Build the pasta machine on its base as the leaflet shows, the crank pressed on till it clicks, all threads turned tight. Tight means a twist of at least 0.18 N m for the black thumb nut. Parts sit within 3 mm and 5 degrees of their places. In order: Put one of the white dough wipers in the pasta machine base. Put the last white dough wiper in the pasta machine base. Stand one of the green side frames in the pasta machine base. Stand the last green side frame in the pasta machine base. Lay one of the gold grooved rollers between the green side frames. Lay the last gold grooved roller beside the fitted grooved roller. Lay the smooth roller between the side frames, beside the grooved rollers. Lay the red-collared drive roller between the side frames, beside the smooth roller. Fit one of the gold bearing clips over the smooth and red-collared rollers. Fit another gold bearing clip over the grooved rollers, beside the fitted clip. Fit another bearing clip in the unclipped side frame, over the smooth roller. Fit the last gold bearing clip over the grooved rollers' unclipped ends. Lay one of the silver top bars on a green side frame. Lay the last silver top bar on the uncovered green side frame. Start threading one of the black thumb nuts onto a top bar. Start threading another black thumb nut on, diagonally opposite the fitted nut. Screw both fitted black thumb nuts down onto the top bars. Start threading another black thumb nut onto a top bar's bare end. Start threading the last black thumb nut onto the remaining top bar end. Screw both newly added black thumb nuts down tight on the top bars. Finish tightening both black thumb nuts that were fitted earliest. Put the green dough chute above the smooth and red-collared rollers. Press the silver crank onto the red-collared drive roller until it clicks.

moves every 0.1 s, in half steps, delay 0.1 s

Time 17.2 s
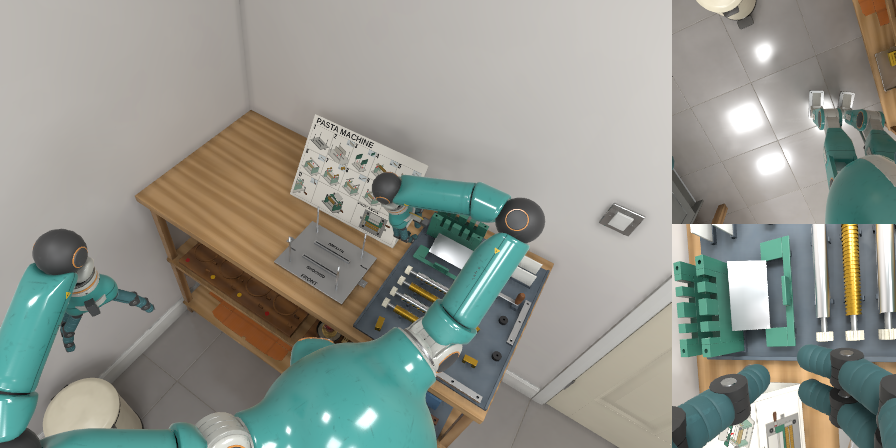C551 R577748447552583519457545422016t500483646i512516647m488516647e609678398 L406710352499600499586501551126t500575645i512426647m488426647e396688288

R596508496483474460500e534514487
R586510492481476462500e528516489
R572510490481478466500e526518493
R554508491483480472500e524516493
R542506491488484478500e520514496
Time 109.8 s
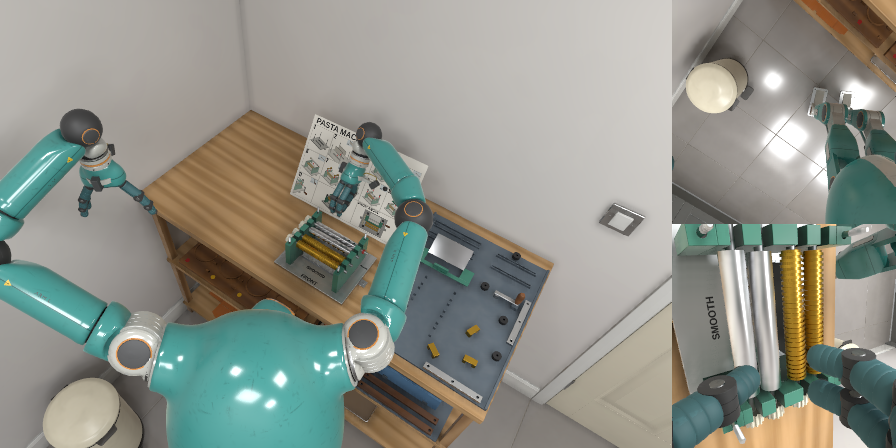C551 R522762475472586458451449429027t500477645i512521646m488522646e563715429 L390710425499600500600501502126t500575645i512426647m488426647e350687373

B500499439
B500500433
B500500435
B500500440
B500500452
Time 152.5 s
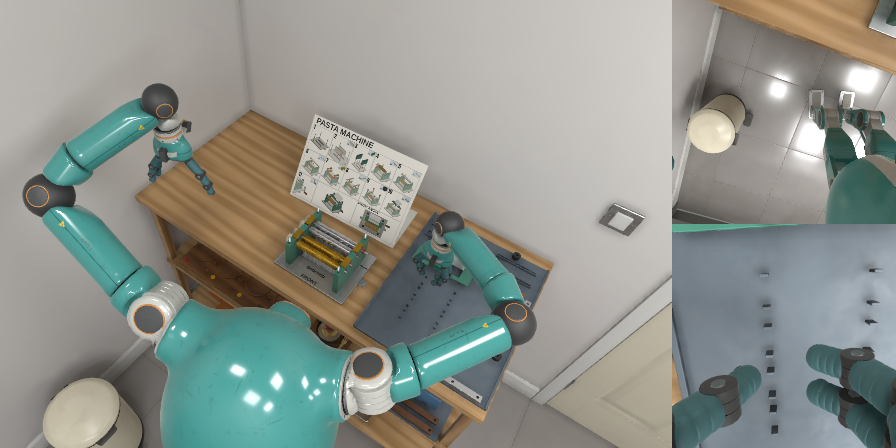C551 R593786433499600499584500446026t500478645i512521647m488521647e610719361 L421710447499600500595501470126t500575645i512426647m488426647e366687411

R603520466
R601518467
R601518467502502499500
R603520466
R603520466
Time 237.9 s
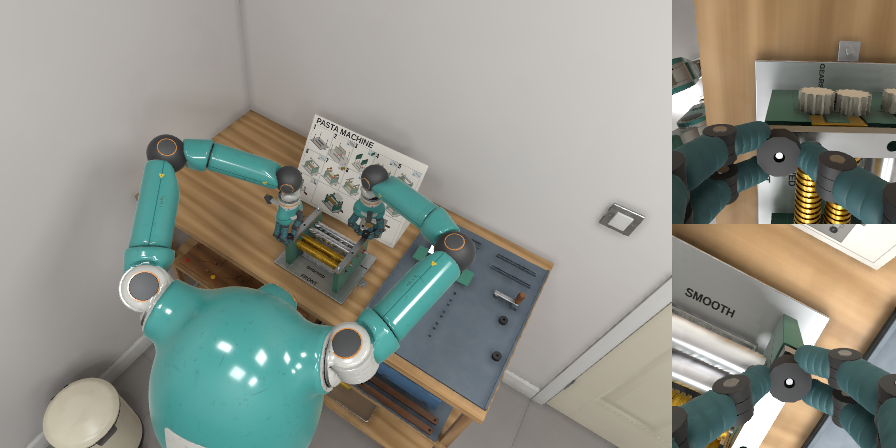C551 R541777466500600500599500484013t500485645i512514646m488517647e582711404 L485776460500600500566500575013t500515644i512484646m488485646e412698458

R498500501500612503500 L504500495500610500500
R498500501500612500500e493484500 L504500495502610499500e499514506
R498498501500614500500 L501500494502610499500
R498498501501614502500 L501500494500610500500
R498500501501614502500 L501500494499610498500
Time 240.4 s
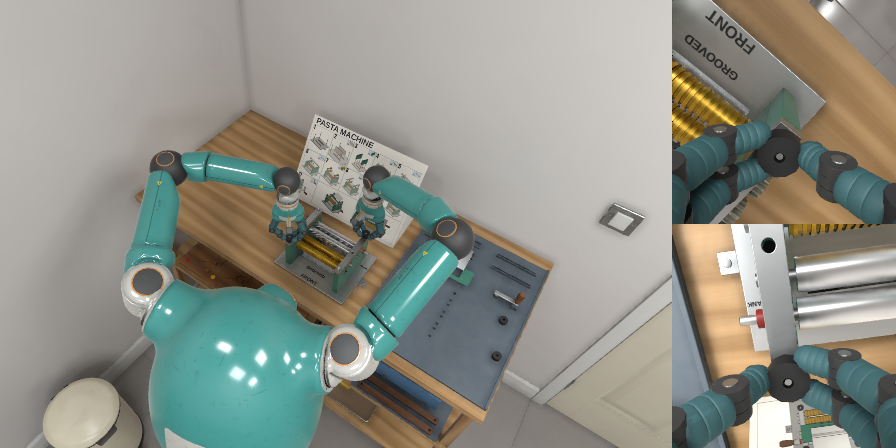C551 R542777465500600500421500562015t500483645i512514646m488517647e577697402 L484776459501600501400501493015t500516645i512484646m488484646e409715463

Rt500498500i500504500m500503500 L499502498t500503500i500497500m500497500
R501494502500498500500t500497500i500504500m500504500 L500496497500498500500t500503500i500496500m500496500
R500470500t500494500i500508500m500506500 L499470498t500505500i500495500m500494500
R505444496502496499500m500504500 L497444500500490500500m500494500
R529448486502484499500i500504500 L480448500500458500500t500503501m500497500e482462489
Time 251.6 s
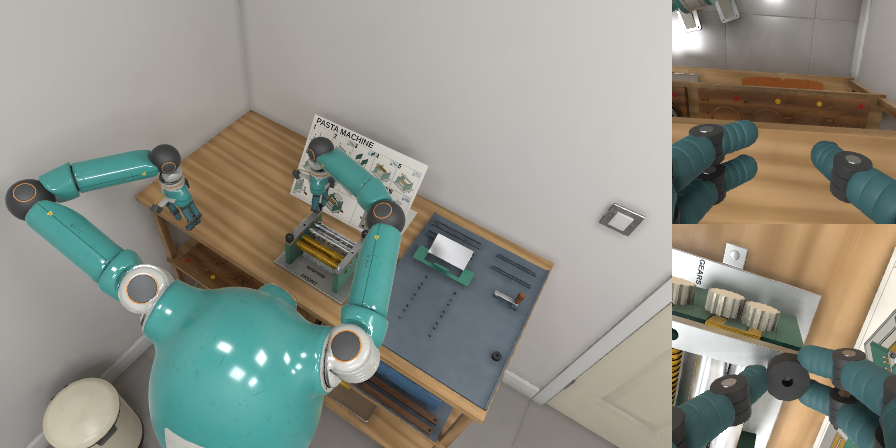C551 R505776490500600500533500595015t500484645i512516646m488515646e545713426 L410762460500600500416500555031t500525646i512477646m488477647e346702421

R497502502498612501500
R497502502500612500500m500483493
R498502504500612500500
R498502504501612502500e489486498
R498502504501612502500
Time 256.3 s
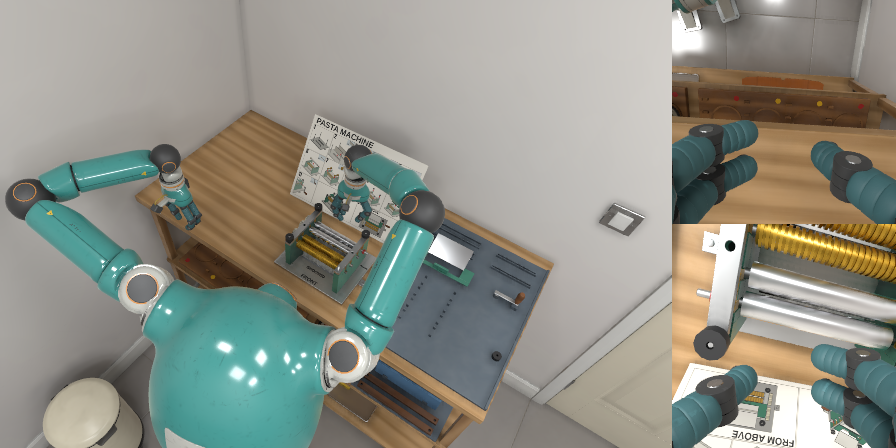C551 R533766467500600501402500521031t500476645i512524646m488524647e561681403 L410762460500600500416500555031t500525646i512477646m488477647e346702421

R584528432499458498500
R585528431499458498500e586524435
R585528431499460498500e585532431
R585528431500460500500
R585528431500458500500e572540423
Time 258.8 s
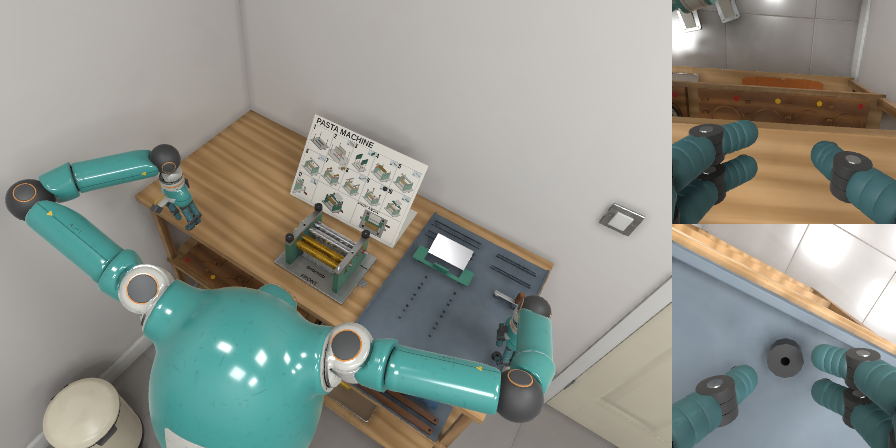C551 R634799384500600500494500400031t500476645i512524646m488524647e599713324 L410762460500600500416500555031t500525646i512477646m488477647e346702421

R500500500500500500500
hold
hold
R498516501
R498532501
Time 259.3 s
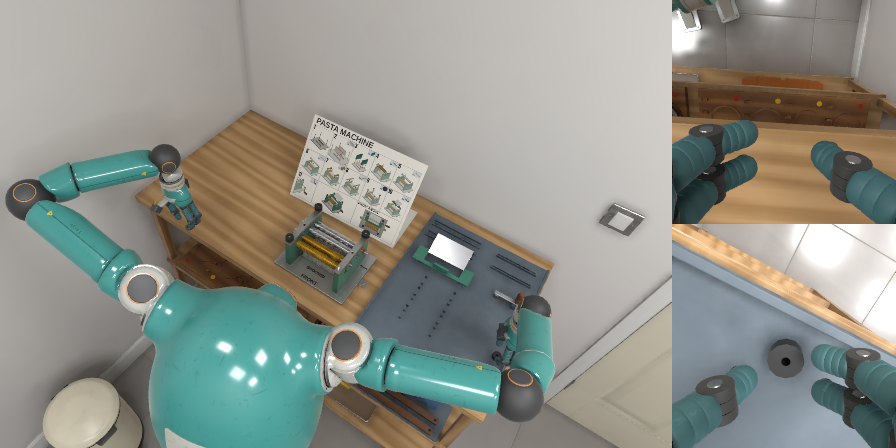C551 R634799384500600500494500400031t500476645i512524646m488524647e599713324 L410762460500600500416500555031t500525646i512477646m488477647e346702421

R500532500
R500526500
R500514500
hold
hold
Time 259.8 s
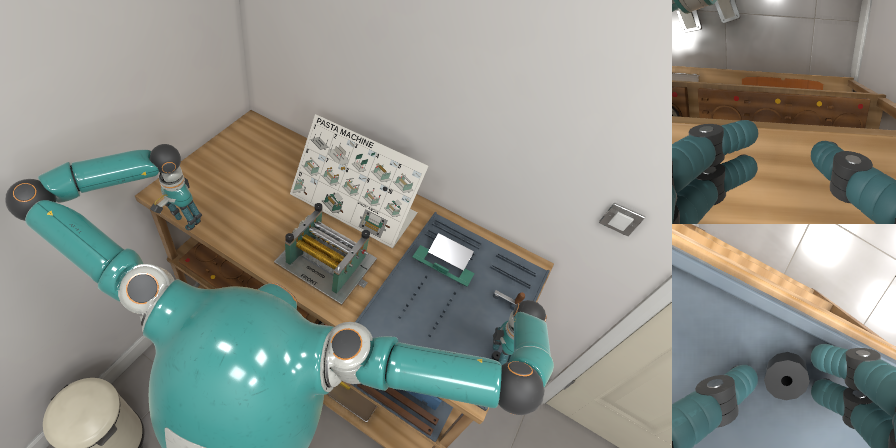C551 R634805384500600500494500400031t500476645i512524646m488524647e600712327 L410762460500600500416500555031t500525646i512477646m488477647e346702421

Rt500504500i500496500m500495500
Rt500505500
Rt500505500i500496500m500495500
Rt500505500i500496500m500495500
Rt500505500i500496500m500495500
Rt500505500i500496500m500495500
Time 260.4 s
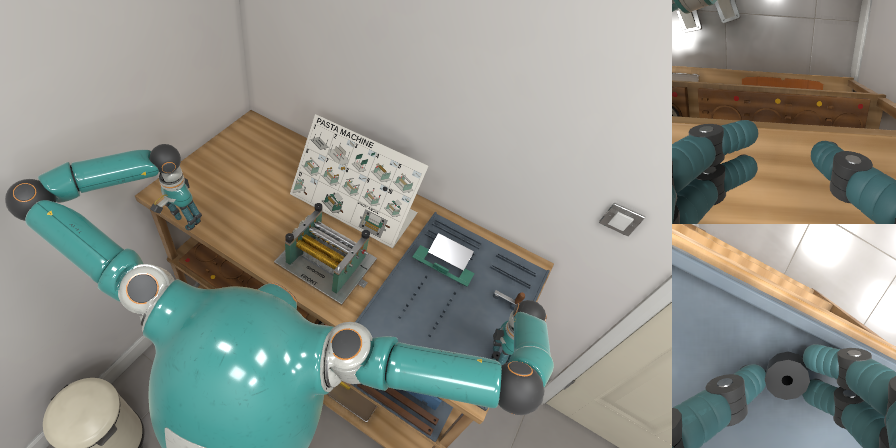C551 R634805384500600500494500400019t500482646i512518646m488518647e600712327 L410762460500600500416500555031t500525646i512477646m488477647e346702421

Rt500499500i500496501m500499500
Rt500504498i500498499m500496498
Rt500513495i500492497m500490496
Rt500521491i500488494m500485494
R498496501500498500500t500516493i500490496m500488495
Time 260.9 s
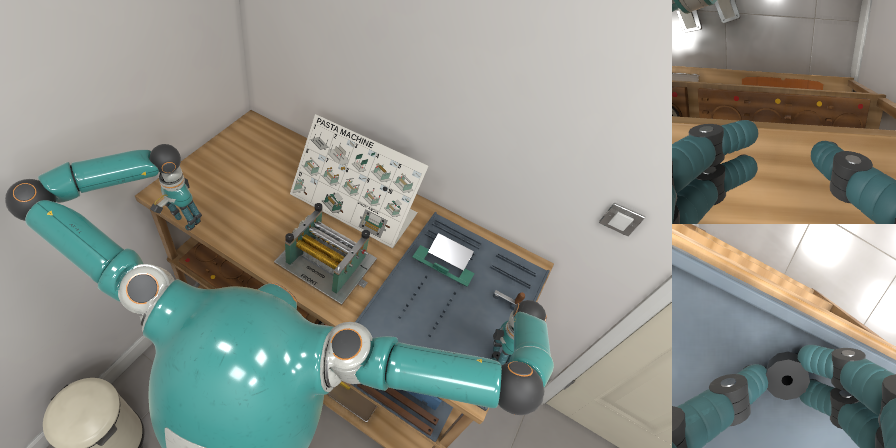C551 R634805384500600500494500400015t500484645i512516646m488516647e600712327 L410762460500600500416500555031t500525646i512477646m488477647e346702421

R492474509500490500500t500515494m500487495
R481452522500476500500t500514494
R461454547500448500500
R441468572500422500500
R430476583500408500500
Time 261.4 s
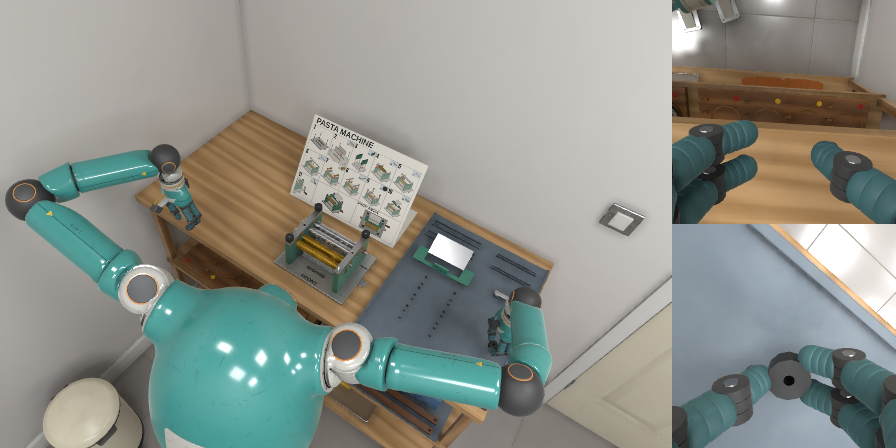C551 R628797391500600500522500402015t500485645i512516646m488516647e600712326 L410762460500600500416500555031t500525646i512477646m488477647e346702421

R425476584500406500500
R422476579500404500500
R421476575500404500500
R417474570500402500500t500515494i500489496m500486495
R412474566500400500500t500514494m500487495
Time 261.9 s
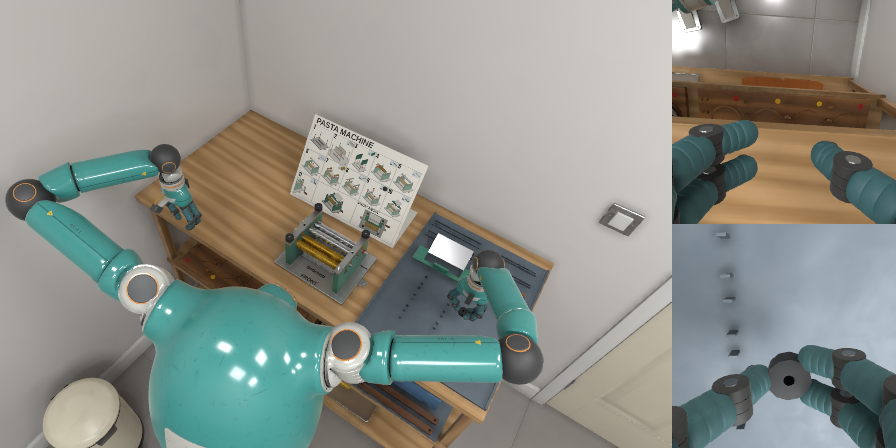C551 R605790414500600500593500464015t500485645i512516646m488516647e602709343 L410762460500600500416500555031t500525646i512477646m488477647e346702421

R410474560500400500500t500515494m500486495
R407476556500400500500t500517492i500487495m500485494e494484562
R405476550500398500500t500519491i500485494m500483493e490478563
R401474545500398500500t500520491m500482493
R399476539500400500500
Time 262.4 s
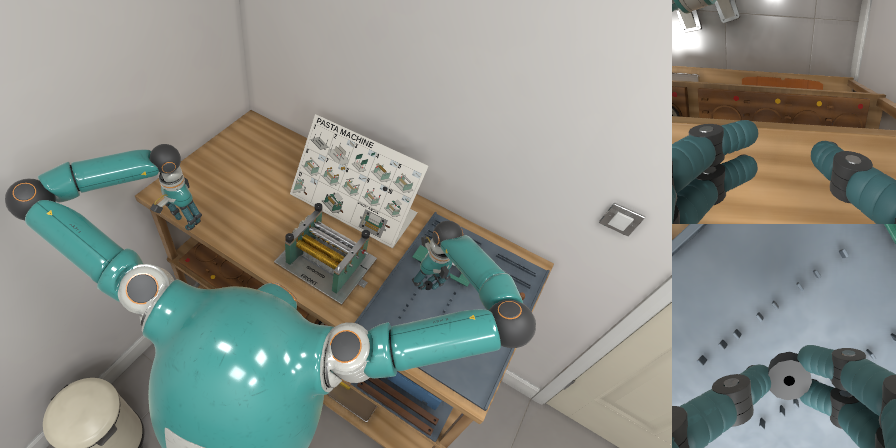C551 R583784428500600500588500547014t500485645i512516646m488516647e601705356 L410762460500600500416500555031t500525646i512477646m488477647e346702421

R395476534500398500500t500517492i500487495m500484494
R395474527500400500500t500514494i500489496m500487495e480482560
R394474520500402500500t500517493i500487495m500485494e474480562
R394476515500402500500t500515494i500488496m500486495e471482562
R391474512500402500500t500514494i500489496m500487495e467480563
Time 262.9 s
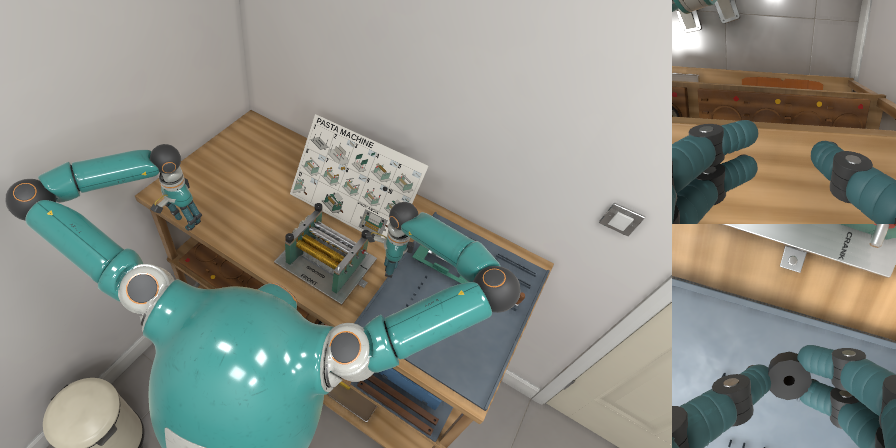C551 R552776436501600500507500600014t500485645i512516646m488516647e594700377 L410762460500600500416500555031t500525646i512477646m488477647e346702421

R390476508498404501500
R392480504498408501500
R404480502500418500500
R423484501500434500500e464486545
R457490500501462502500e477488522
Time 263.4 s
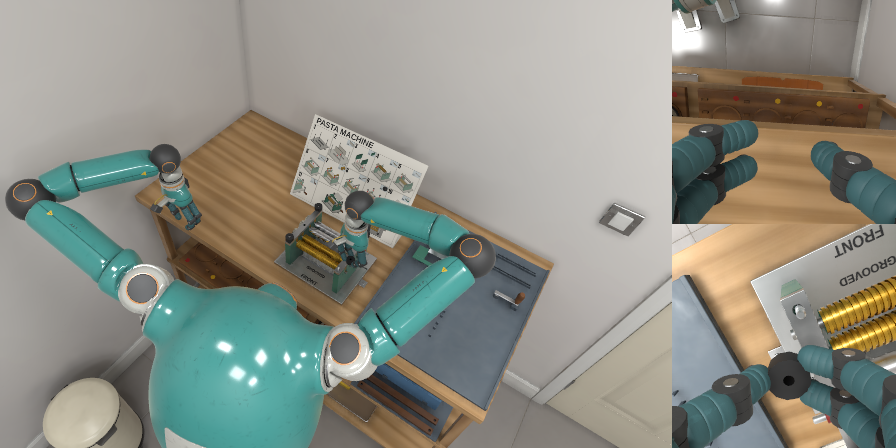C551 R527771437501600500438501578014t500485645i512516646m488516647e586697391 L410762460500600500416500555031t500525646i512477646m488477647e346702421

R486496501e493500508
Re501506502
hold
hold
hold
R492502489500496500500
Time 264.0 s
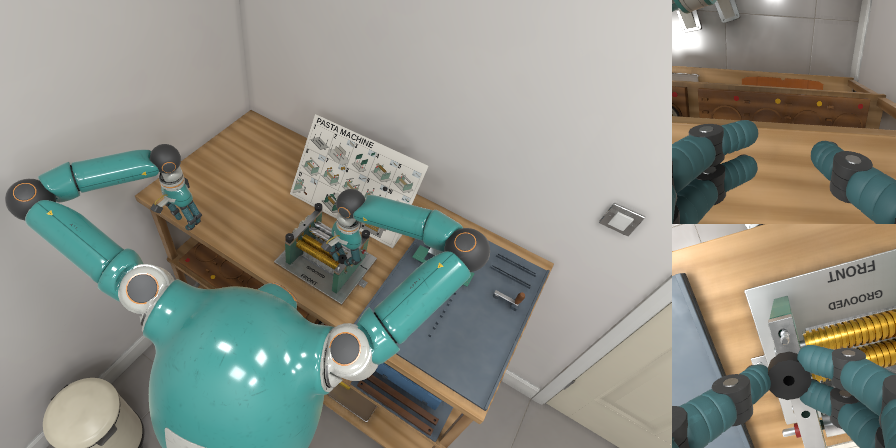C551 R524770437500600501430500571014t500485645i512516646m488516647e583696394 L410762460500600500416500555031t500525646i512477646m488477647e346702421

R486506481500492500500
R486510485
R494512495498496501500
R499514498
R500514500500500500500
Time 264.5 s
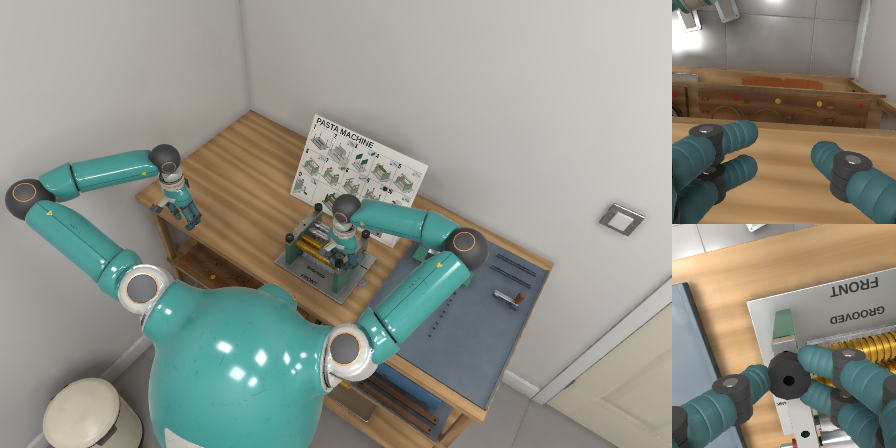C551 R521773434500600500427500568014t500485645i512516646m488516647e583697395 L410762460500600500416500555031t500525646i512477646m488477647e346702421

hold
hold
hold
R500504500 L530502510500498500500
R500508500 L561504521500494500500
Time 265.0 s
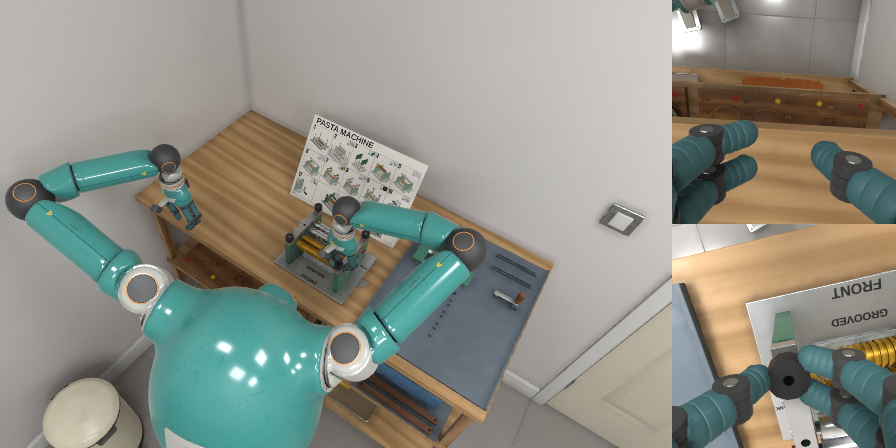C551 R521774434500600500427500568014t500485645i512516646m488516647e583698395 L410762460500600500416500555031t500525646i512477646m488477647e347701423

R503510500 L587506529500492500500
R502508499500508500500 L600506532500492500500
R499504498500546500500e493490500 L604506534500492500500
R499502498500586500500t500516493i500488495m500486495 L605508533500490500500
R497502500498606501500t500518492i500486495m500484494e490482500 L604508534500490500500
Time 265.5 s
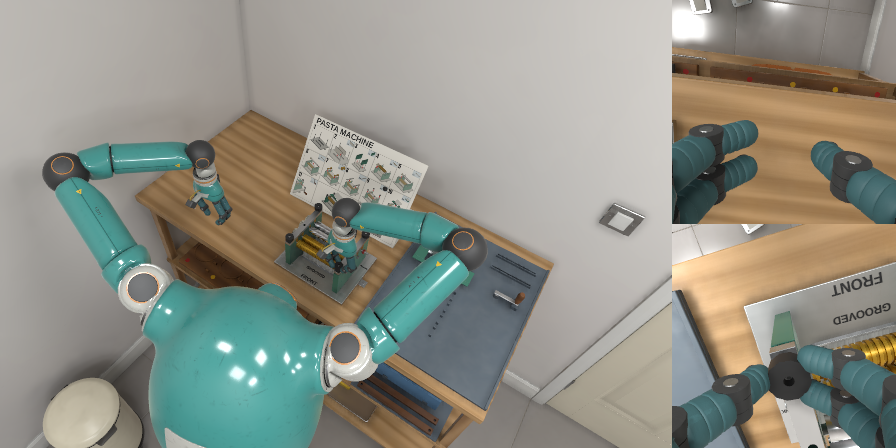C551 R521776434500600500437500578014t500485645i512516646m488516647e583697396 L432764467500600500413500549031t500525646i512477646m488477647e364696439

R496502498498612501500t500514494i500490496m500487495 L605508533502492499500
R496502498500612500500t500516493i500488496m500486495 L604506534502492499500
R497502500500612500500t500518492i500487495m500484494e490484500 L604504534502492499500
R497502500501612502500t500520491i500485494m500482493 L604506534502490499500
R496502501501612502500e487480500 L604506534502490499500e602504523
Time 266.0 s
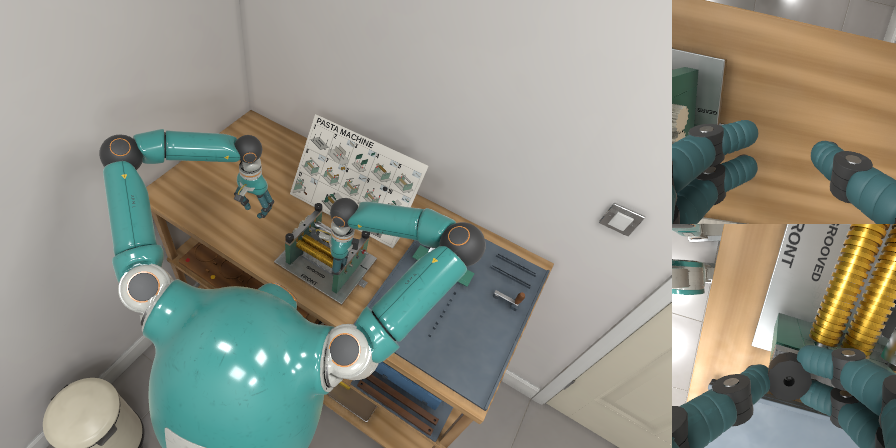C551 R521776434500600500542500591014t500485645i512516646m488516647e580692395 L463766477500600500409500541031t500525646i512477646m488477647e396695455

R496502501498612501500 L604506534502492499500
R497502502498612501500e484476499 L604506534502492499500
R497502502501612502500 L604508534502492499500
R497502502501612502500 L601506534502492499500
R498502501500612503500e486482498 L590506530502492499500
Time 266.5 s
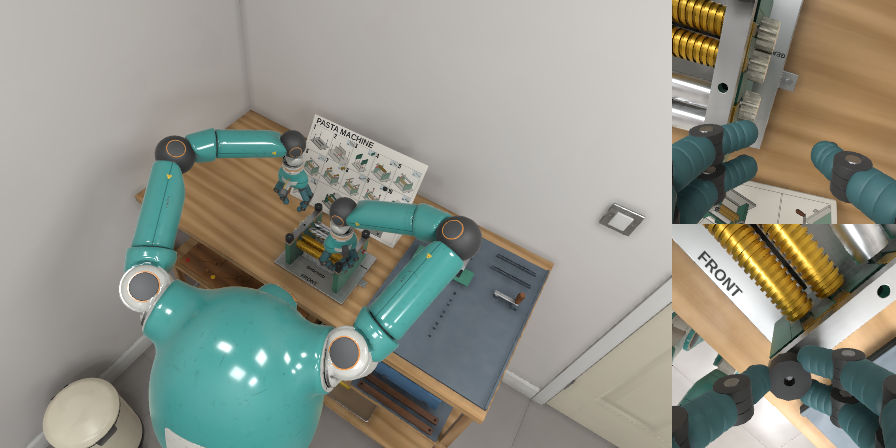C551 R520776435500600500598500521014t500485645i512516646m488516647e576688395 L489767485500600500406500534031t500525646i512477646m488477647e420699458

R500502503498612501500 L571504524502492499500
R500502503498612501500e477476500 L539502515
R500502503500612500500
R500502503500612500500
R500502503501612502500
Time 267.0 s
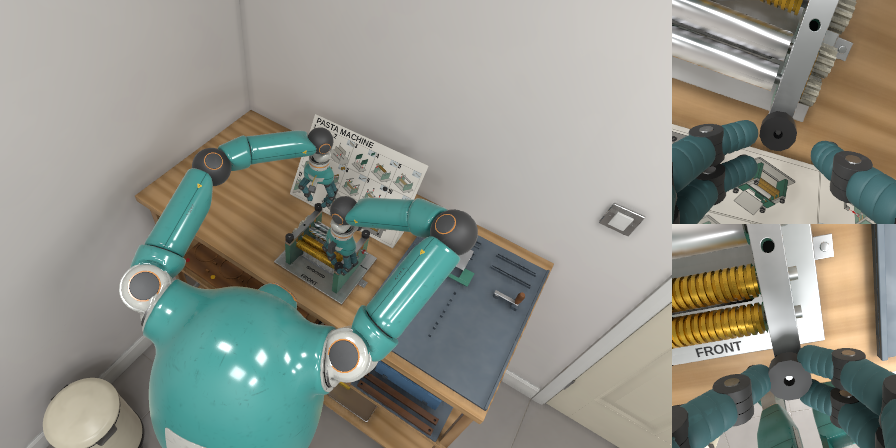C551 R520776435500600500569500427014t500485645i512516646m488516646e572682394 L504768490500600500404500530031t500525646i512477646m488477647e438705456

R501502502501612502500e479474496 L500500500
R500502500500612500500
R500502500500612500500
R500504500501614502500t500517492i500486495m500484494e489490498
R502502499501614502500t500519491i500485494m500483493e502502499
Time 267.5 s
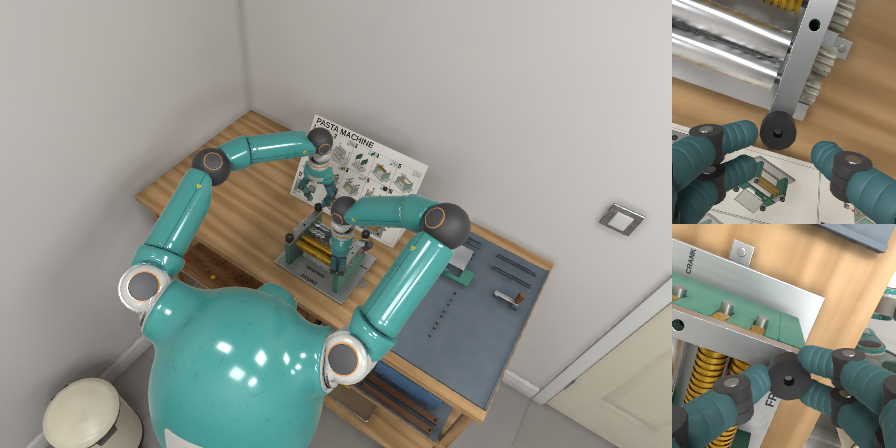C551 R521776435500600500463500407014t500485645i512516646m488516646e566675393 L504769490500600500404500530031t500525646i512477646m488477647e438705455

R502502499501612502500e502502499
R502502499500612500500e500500500
R500502497498612501500e500500500
R499502498500612503500e494496499
R499504498500604500500t500517492i500487495m500485494
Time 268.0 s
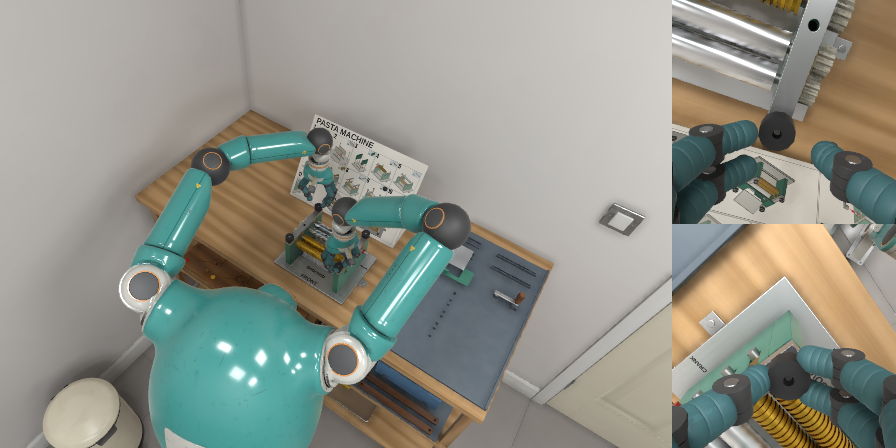C551 R522776435500600500403500475014t500485645i512515646m488516646e567675392 L504768490500600500404500530031t500525646i512477646m488477647e438704456

R499502498500566500500t500519491i500486495m500484494
R500502500500524500500t500520491m500483494
hold
hold
R500502500t500515493i500489496m500487495 L500504500500480500500t500499500
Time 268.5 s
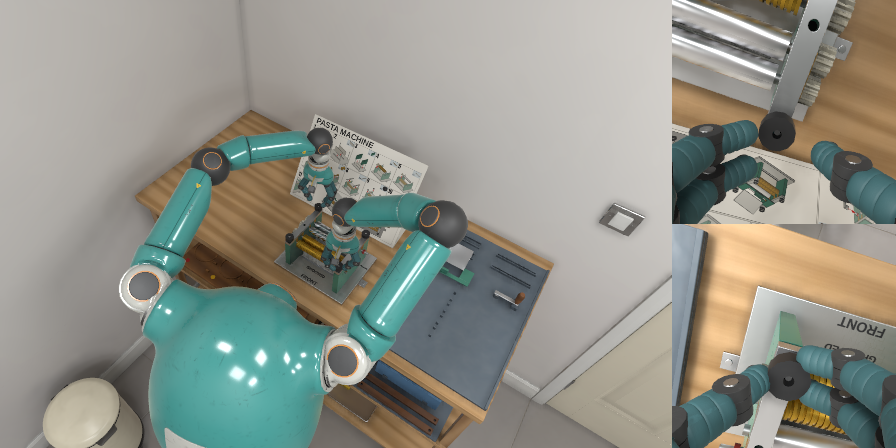C551 R522776434500600500403500525014t500485645i512516646m488516646e564673392 L504768490500600500404500530031t500525646i512477646m488477647e438705456

R500500500500490500500t500505498i500496499m500495499 L502508499500458500500i500501500m500501500
R498500501500452500500t500499500i500501500m500501500 L503510498500448500500
R500500503500412500500t500498500i500502500m500502500 L503512498500446500500
R500500503500392500500t500498500i500503500m500504500 L502514496500458500500
R500500503502386499500t500497500i500504500m500505500 L500518497500474500500
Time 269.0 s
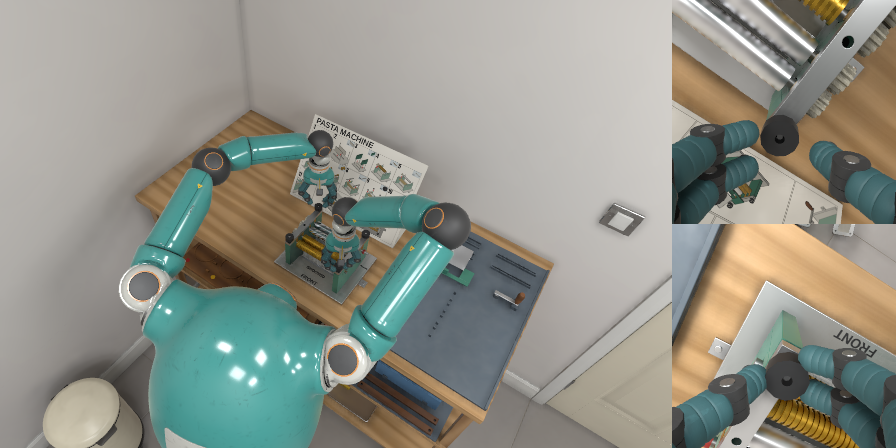C551 R522776435499600500402499482019t500482645i512518646m488517647e569678393 L504771490500600500400500491029t500524645i512478646m488478647e438704456

R500500503502386499500t500495500i500505500m500505500 L500520500
R497500502502388499500 L500522500
R497500502499388498500i500502501e513520508 L500514500
R498500501499386498500
R497500500500386500500
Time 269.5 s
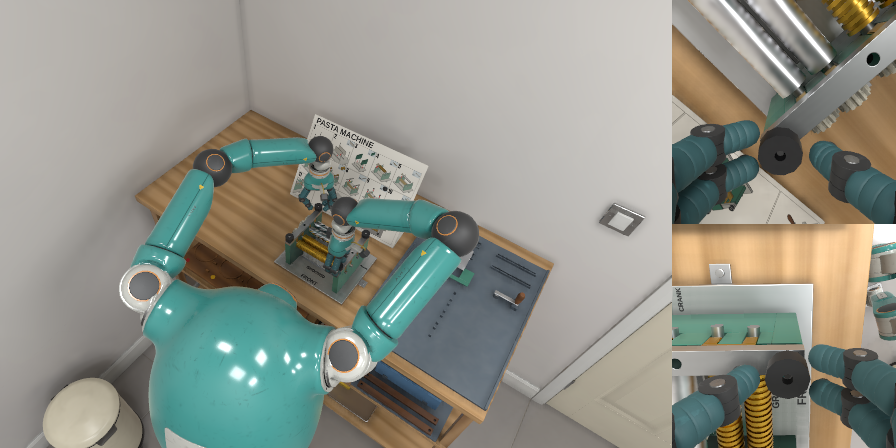C551 R521776435500600500457500410029t500477646i512523646m488523647e573683394 L505775490500600500401500484029t500524645i512478646m488478647e438706456

R497502500500388500500e515520504
R497502500502386499500
R497500500500386500500
R498500497500386500500e508518504
R499500498500386500500
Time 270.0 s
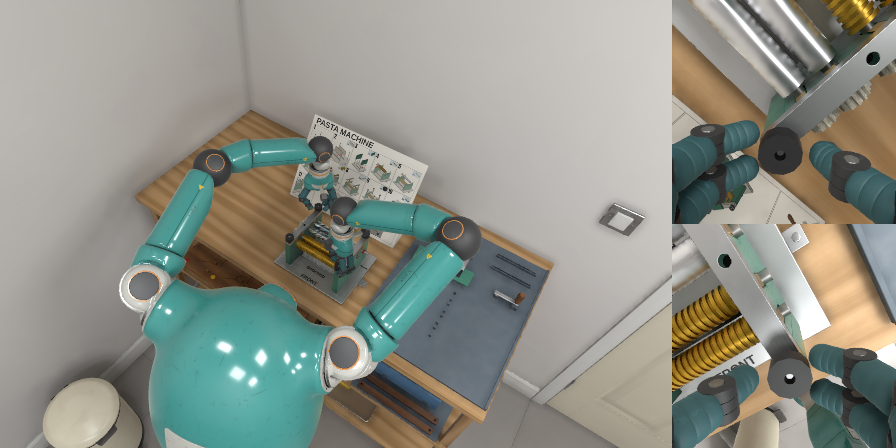C551 R520776435500600500556500417029t500476646i512523647m488523647e577689396 L504775490500600501401500484029t500524645i512478646m488478647e438706456

R499500498502388499500
R500502497500388500500e510518503
R500500497500388500500
R499500496500386500500
R500500497502386499500e508516501
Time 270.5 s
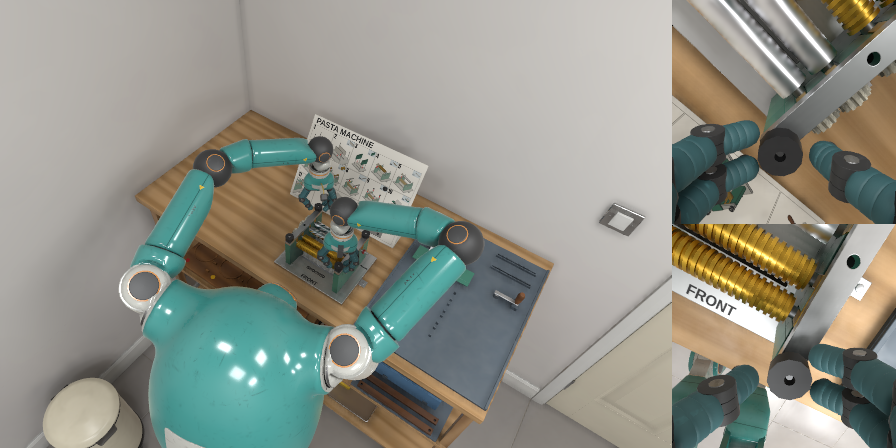C551 R520776435500600500599500517029t500476646i512523647m488523647e581695396 L504775490500600501401500484029t500524645i512478646m488478647e438706456

R500500497502386499500
R502500496499388498500
R503502498499386498500e508514501
R503500500500388500500
R503500500500386500500
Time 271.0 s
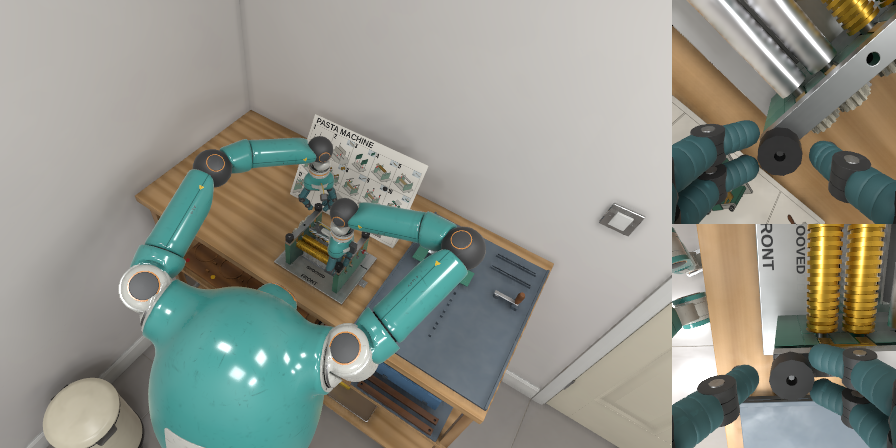C551 R520776434500600500544500590029t500476646i512523647m488523647e582698396 L504775490500600500401500484029t500524645i512478646m488478647e438706456

R503500500500386500500e507514500
R503500500500386500500
R504500502502388499500
R504502502502396499500e504512502
R503500500499432498500
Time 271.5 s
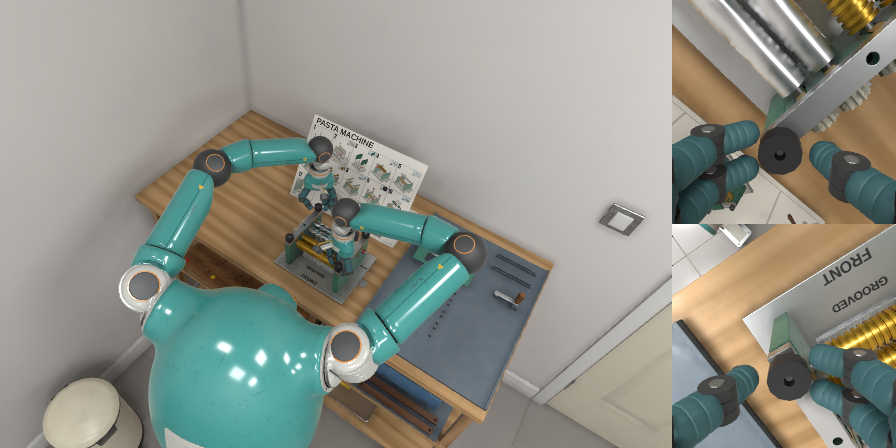C551 R521776434500600500445500583029t500476646i512523647m488523647e585703396 L504775490500600501401500484029t500524645i512478646m488478647e438706456

hold
R498500501500496500500
hold
Rt500504500i500495500m500495500 Lt500496500i500503500m500504500
R499500498500502500500t500505500i500494500m500494500 Lt500495500i500504500m500505500
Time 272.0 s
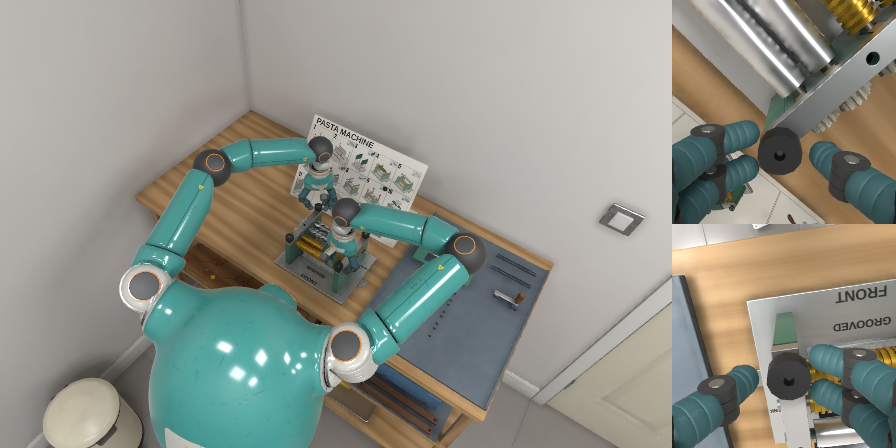C551 R521776434500600500422500563029t500476646i512523647m488523647e585703397 L504775490500600501401500484029t500524645i512478646m488478647e438706456

R497500500t500505500i500494500 Lt500495500i500504500m500505500
R498500501500502500500t500505500i500494500m500494500 L499500498500502500500t500495500i500504500m500505500
R500500500500510500500t500505500i500494500m500500499 L499500498500510500500t500495500i500504500m500505500
R499500498500546500500t500501499i500498499m500498499 L500500500500546500500t500495500i500505500m500501500
R499500498500582500500t500510496i500492497m500491497e496488498 L500500503500586500500t500491496i500506498m500508497
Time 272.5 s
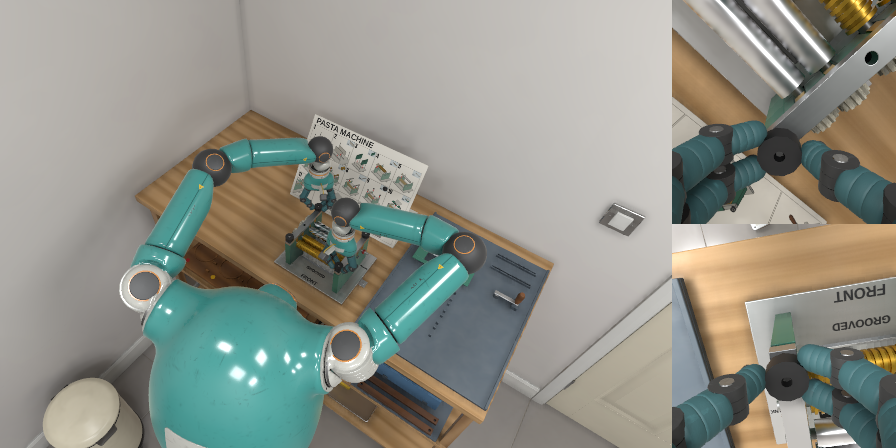C551 R521776434500600500427500569018t500482646i512516648m488518647e584703397 L504775490500600501400500491018t500517646i512482647m488483647e438706456

R497500500500602500500t500518492i500486494m500484495 L500502503500606500500t500482491i500513495m500515494
R497500500500608500500t500519492i500486494m500484494 L501500502501612502500t500481490i500514494m500516493
R496500498501610502500i500485494e493484498 L502500503501614502500t500483492i500513495m500515494
R496500498501610502500t500519491m500484494 L504500502500614500500t500483492i500514494m500516494
R497500500500610503500t500520490i500484493m500483493e490480497 L503500500500612500500t500480491i500516494m500517494
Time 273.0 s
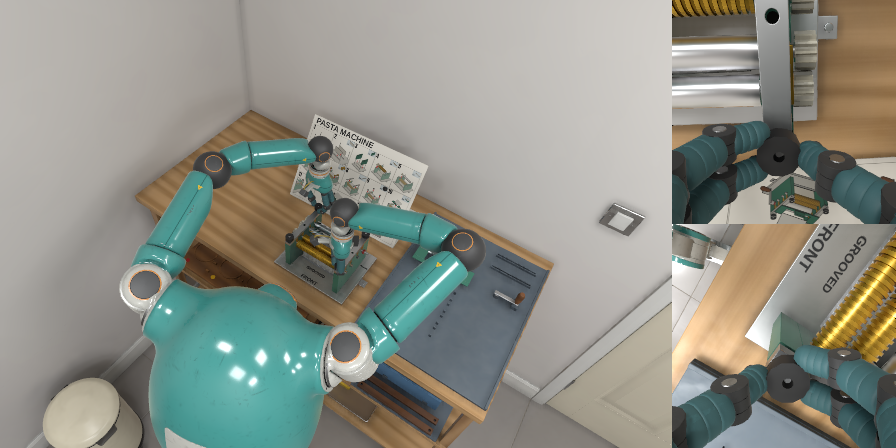C551 R521776434500600500503500600014t500484645i512514646m488516646e583700397 L505775490500600500429500571014t500515645i512484646m488484646e438710457

R496500501498610501500t500522489i500482492m500481492 L503500500500614500500t500478489i500518493m500519493
R496498501500610500500t500524488i500480491m500479491 L503500500501616502500t500479490i500517494m500518493
R496498501500610500500 L504500499501614502500t500483492i500513495m500515494
R496500501500610503500e490482497 L504500499502614499500
R496500501500610503500 L503500498502612499500t500480491i500516494m500517494
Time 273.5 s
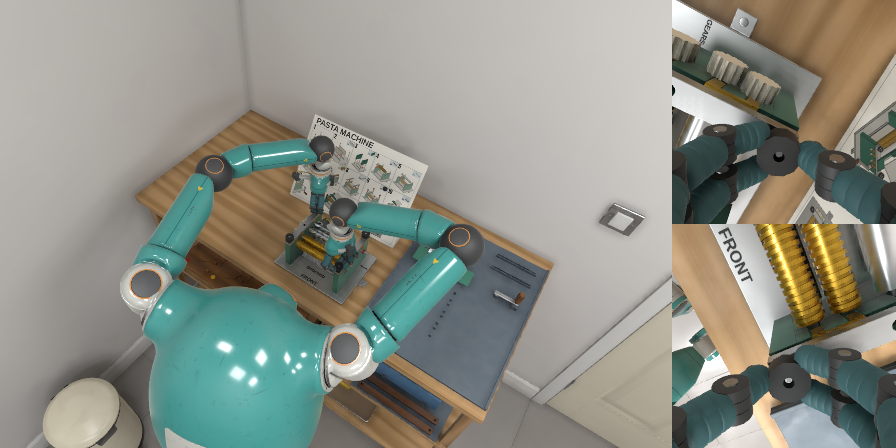C551 R520776435501600500591499541013t500485645i512514647m488516646e580695397 L505775490499600500535500593014t500515645i512484646m488484646e438714458

R497498502501610502500 L503500498500614500500t500478489i500518492m500519492
R497500502500610500500e490482500 L503500498500614500500t500475487i500520491m500521491
R497500502500610503500 L502500496500614500500
R497498502500610503500e488480497 L502500496502614499500
R498498501501610502500 L502500496502614499500
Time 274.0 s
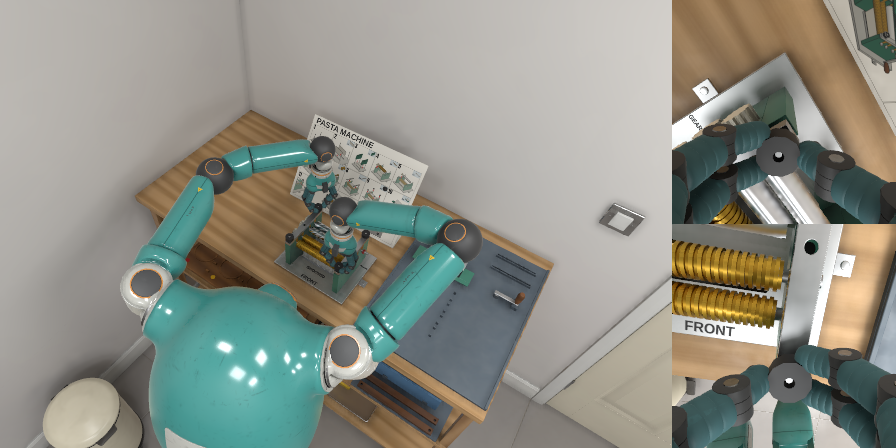C551 R520776435500600500583500444013t500485645i512515647m488516646e578690396 L506775490499600500599501516013t500515645i512484646m488484646e438716459

R497500502500610500500 L500500497500614500500
R498500501501610502500e488480497 L499500496500614500500
R498498501501610502500 L499500496500614500500
R498500501501608502500 L498500497499614498500
R498500501501610502500e484476495 L499500498499614498500e496500501
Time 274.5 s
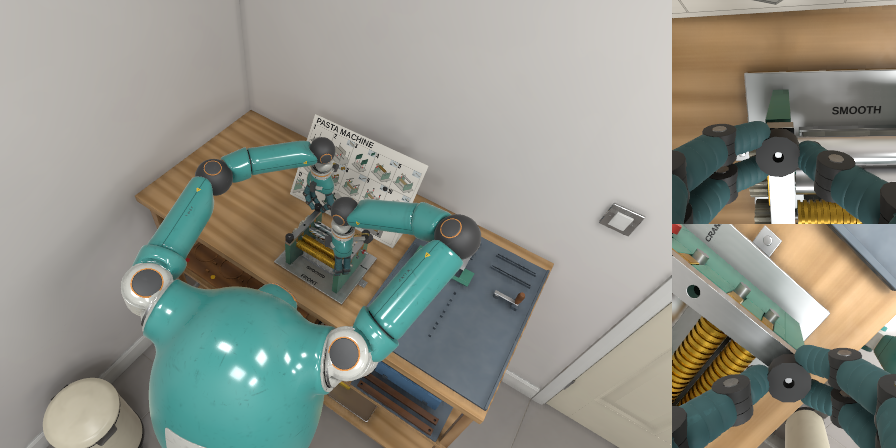C551 R521776435500600500507500400013t500485645i512514647m488516646e575686395 L506775489499600501571501430013t500515645i512484646m488484646e437718459

R498500501501610502500 L499500498500614500500
R498500501501610502500 L499500498500614500500t500479490i500518493m500519492
R497500500501610502500e479474496 L499500498500614500500t500476488i500520492m500521491
R497500500500610500500 L497500500500614500500
R497500500500608500500 L497500500500614500500
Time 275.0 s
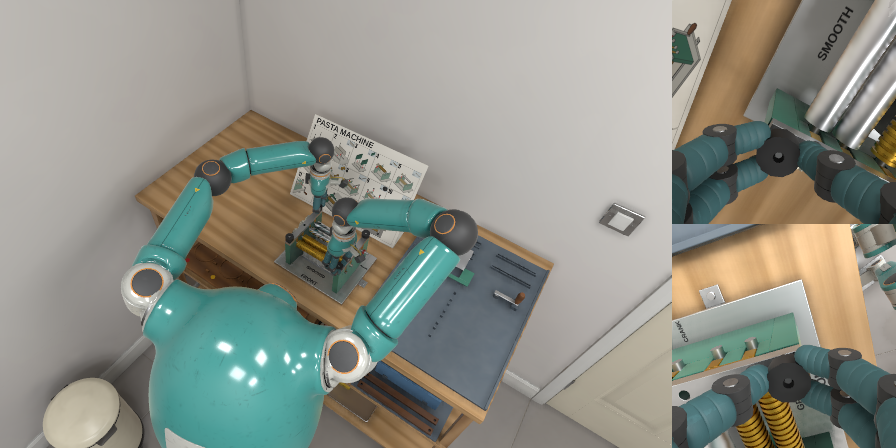C551 R522776435500600500414500449013t500485645i512514646m488516646e570679393 L505775489500600501465501406014t500515645i512484646m488484646e436719460

R497500500501610502500 L498500501500606500500
R497500500501610502500e470468493 L500500500498568501500
R497500500500602500500
R497500500500566500500
hold
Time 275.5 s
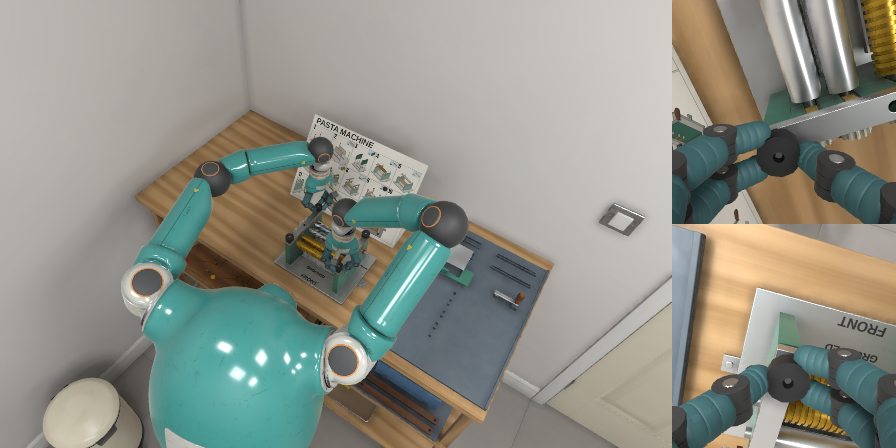C551 R521776434500600500409500541013t500484645i512514646m488516646e563672392 L504775489500600500418500443013t500515645i512484646m488484646e436720460

L502500499500500500500
R498500501500500500500
hold
Rt500519491i500485494m500484494 Lt500481491i500515494m500516493
R498500501500498500500t500507497i500495498m500495498 Lt500494497i500505498m500506498
